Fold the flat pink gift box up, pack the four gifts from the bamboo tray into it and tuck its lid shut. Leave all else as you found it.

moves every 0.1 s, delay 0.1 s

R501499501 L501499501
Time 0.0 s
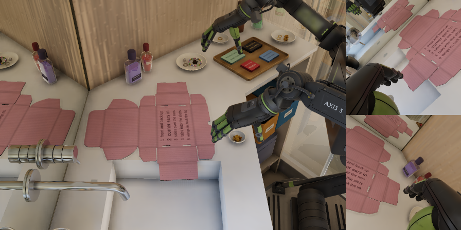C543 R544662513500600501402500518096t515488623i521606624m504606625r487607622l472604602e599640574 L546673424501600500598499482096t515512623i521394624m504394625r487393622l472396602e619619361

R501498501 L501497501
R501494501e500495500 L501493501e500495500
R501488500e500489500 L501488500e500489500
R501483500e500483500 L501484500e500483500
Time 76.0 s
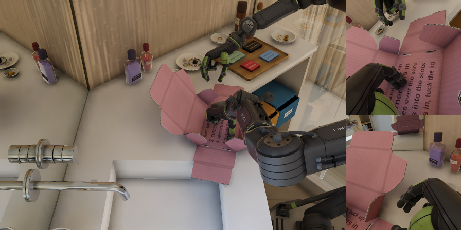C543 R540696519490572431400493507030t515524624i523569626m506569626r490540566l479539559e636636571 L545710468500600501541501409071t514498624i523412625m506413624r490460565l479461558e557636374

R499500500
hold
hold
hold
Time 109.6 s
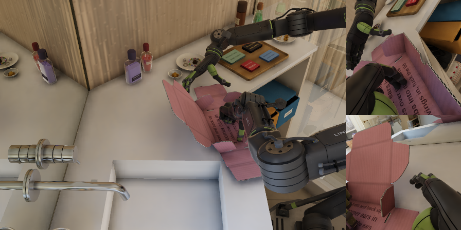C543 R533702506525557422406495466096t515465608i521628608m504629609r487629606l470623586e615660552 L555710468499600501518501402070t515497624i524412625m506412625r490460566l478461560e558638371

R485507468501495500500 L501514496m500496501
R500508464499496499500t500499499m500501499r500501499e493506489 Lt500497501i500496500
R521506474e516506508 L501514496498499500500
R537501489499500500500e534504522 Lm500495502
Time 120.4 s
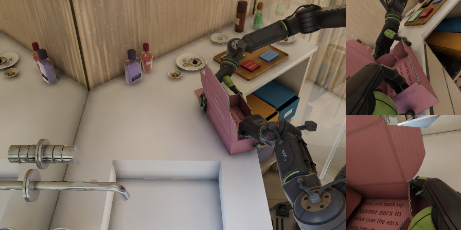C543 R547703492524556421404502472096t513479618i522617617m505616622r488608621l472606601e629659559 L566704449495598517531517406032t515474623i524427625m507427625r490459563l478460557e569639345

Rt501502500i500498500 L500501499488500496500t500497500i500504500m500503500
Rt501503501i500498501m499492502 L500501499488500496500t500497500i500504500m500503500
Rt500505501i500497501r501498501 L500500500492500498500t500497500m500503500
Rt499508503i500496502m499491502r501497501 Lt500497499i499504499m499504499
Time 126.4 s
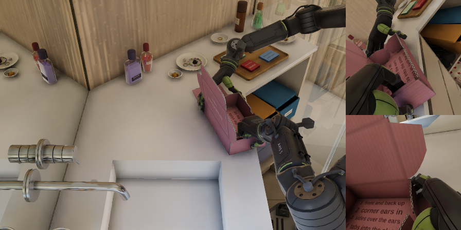C543 R547704492524556421404502472096t512475615i522624612m504622617r488614618l473610599e628659559 L565706449494599512529513405007t515465624i523444624m506443624r490456555l478458551e568639348

hold
Rt500500501 L502516496
hold
Ri499498501m500498500 Lt501487496i500502499m500502499e506513497
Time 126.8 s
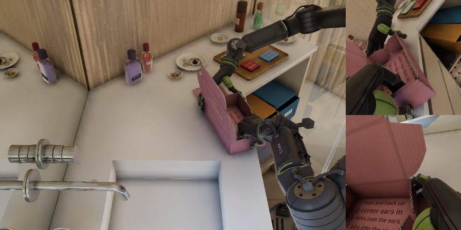C543 R547704492524556421404502472096t512474615i522624612m504622617r488614618l473610599e628659559 L565706449494599512529513405007t515465624i523444624m506443624r490456555l478458551e568639348

Rt500501500 Lt501483494i499504498m500504498e511521494
Le515527493
Le518531493
Rm500499501 L503516495i500504499e519530494
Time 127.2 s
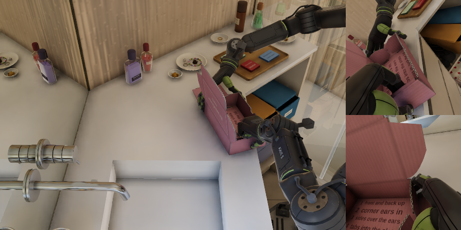C543 R547704492524556421404502472096t512475615i522623612m505622617r488614618l473610599e628659559 L565706449493599512529513405006t516465624i522444624m506444623r490456555l478458551e572647346

Le520529495
Ri500498501 L503516495500499496500e521529496
Le521529497
Le521528498
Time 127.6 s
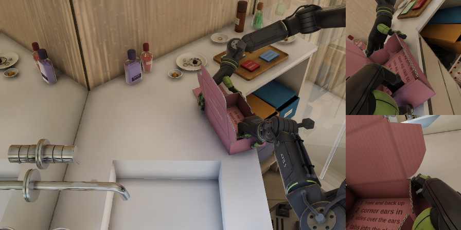C543 R547704492524556421404502472096t512475615i522623612m505622617r488614618l473610599e628659559 L565706449493599512529513405005t516465624i523444624m506444623r490456555l478458551e579657345

L502512496500498496500
L502507496501497496500
L501503497502497497500
L501499498
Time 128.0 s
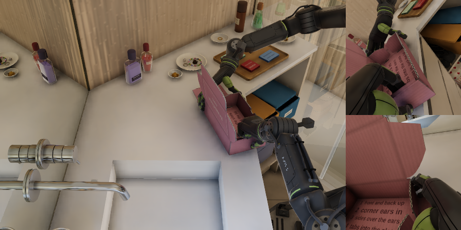C543 R547704492524556421404502472096t512475615i522623612m505622617r488614618l473610599e628659559 L565705449494599512531513406005t515465624i523444624m506444623r490456556l478458551e581661345

R502499499500503500500l499502499 L498498497501500498500
R503498500500506500500 L494499495502504499500
R504499500500509500500m500501500l500501499 L489499494502508499500
R504500500501511500500i499500500 L485499493501511499500
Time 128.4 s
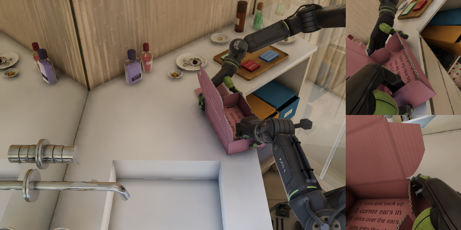C543 R548704492518556419402502480096t512475615i522622613m505622618r488614618l472611598e631659561 L563705448496599513525513404005t516464624i523444624m506444623r490457556l478458551e580657343

R504500499500513500500 L481500493501513499500
R505500499500515500500 L479500493501514500500
R506499498500514500500 L479499493501514500500
R505499498501513500500 L481499494501513499500m499504498
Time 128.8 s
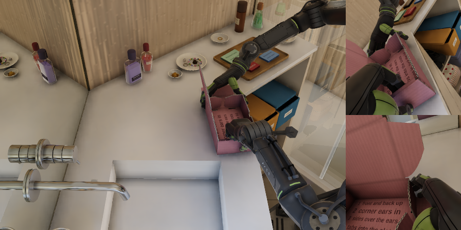C543 R549704492501556417400503501096t512475615i521623612m505622618r488614618l473611597e637654565 L554705445499599513504513401005t516464624i523444624m506444624r490457556l478458551e575650343

R503501498501511500500i501500500 L485499496501510499500
R502499498500508500500 L490499498501507500500
R503497498499504500500e494488503 L495499499501504500500
Re497495501
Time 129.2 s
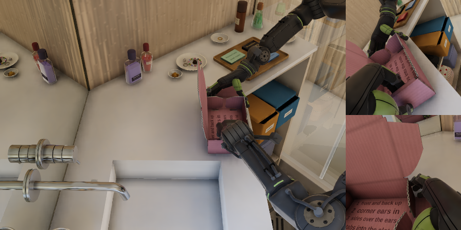C543 R549704491491556418401502513096t512475615i522623612m505622618r488614618l473611597e635647568 L549705444501599514493514401005t516464624i523444624m506444624r490457556l478458551e573649346

hold
R501499498
hold
hold
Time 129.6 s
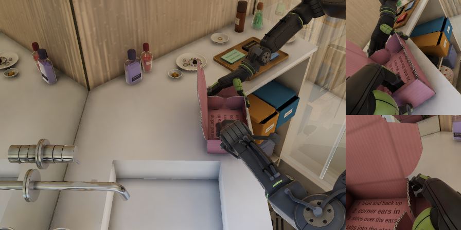C543 R549704491491556418401503513096t512475615i522623612m505622618r488614618l473611597e635647568 L549705444501599514492514401005t516464624i523444624m506444624r490457556l478458551e573649346

hold
hold
hold
hold
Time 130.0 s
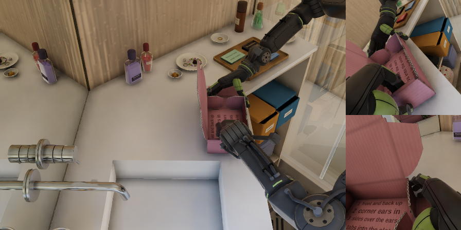C543 R549704491491556418401503513096t512475615i522623612m505622618r488614618l473611597e635647568 L549705444501599514493514401005t516464624i523444624m506444624r490457556l478458551e573649346

hold
R500499498500499503500t501495497i500503497m500503496r500508494l499509492e487487501 L500499500500500500500t500490497i499503499m500503499
R500498499501496505500t502495497i500505496m500502496l498509492e478475502 L500499500499500500500t500498500i500501500m500501500
R500496501501495505500t502496498i500505496m499501497r500509494 L500499500499499500500t500502500i500498500m500498500
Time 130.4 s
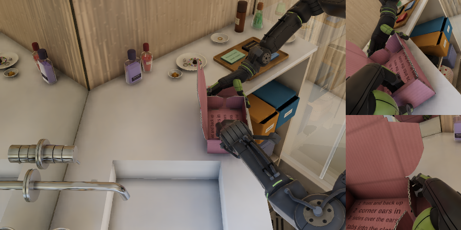C543 R549704491490556418401499511096t513471613i522626610m505624615r488619613l472618592e630641568 L549705444501599513492513401006t516464624i523443625m506443624r490457556l478458551e573649346

R502495505500495503500t502498499i500502499m499501499r500506496l499503497 L501499499499499500500
R501490514500496502500i499497503 L501498500498499500500t500503500i500497500m500497500
R500484524501497503500m500500499r500501499 L501498500498499500500t500500499i500499500m500499500
R502482534501497506500t500501501i499500500m500499500 L501498500498499500500t500506500i500494500m500494500r500501502l500501501
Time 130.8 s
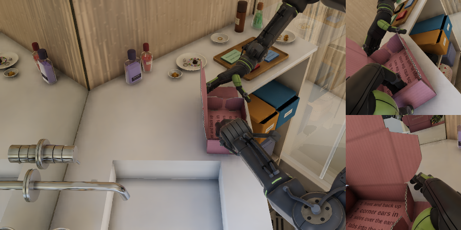C543 R549700497493556418400494505096t515469612i521626610m504625614r488625610l471621588e626630570 L549705444501599510494510401012t515467624i523441625m506441624r490457556l478458551e572649347

R503483539502495509500t500506504i500499500m500497502r500497502l501497503e511481506 L501497500497499500500t500507500i500493501m500493501r500501504l500500503
R504486539503492513500t500503501i500499501m501500500e514494505 L501492500496498501500i500493500m500493501l500501504
R506489538503491515500t501508504i500494504m500498501r500496503l501496504e515503504 L502484500496497501500i500496500r500501506l501503504
R507490538503491515500t500501501i500496504m500496503r500497503e513504503 L503475499496496500500i500498500l501502505
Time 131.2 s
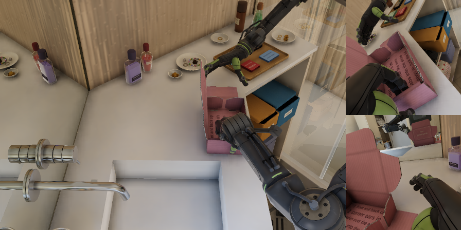C543 R551694515491557419403476494096t515474615i521624612m504623614r488622612l472618592e633625572 L549701444500600505497505400025t515473624i523433625m506433625r490458560l478460555e570646347

R507489537503491515500t500500501i500496504r500496503l500496503e509504502 L502473498496496500500t500496499r500501506l501501505
R507489535503491515500t500498499i500496503m500496503 L500481499497498500500t500491499i500503500m500503500r500501502l501500502
R506491527503493512500t500501500i500495504m500497502r500498502 L499491499498500500500t500496500i500504500m500504500r500501502l500500501
R503495513501496506500t500502501r500499501 L498496499499501500500
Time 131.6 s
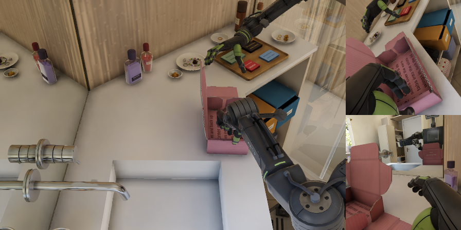C543 R553690530488559420412457481096t515475616i521619616m504618618r488618615l472614595e636627573 L549694444500600500500500400018t515468623i523435625m506435625r490460565l479461559e568642348

R500498502500499502500t500503501i500497501 L497497499500502500500t500499501i500504501m501504501l500500501
Rt501500500 L497498499i500504500
Rt500500501 L498499499500502500500t500497500i500505500m500505500
Rt501500500i500501500 L498499499500502500500i500502499m500502499
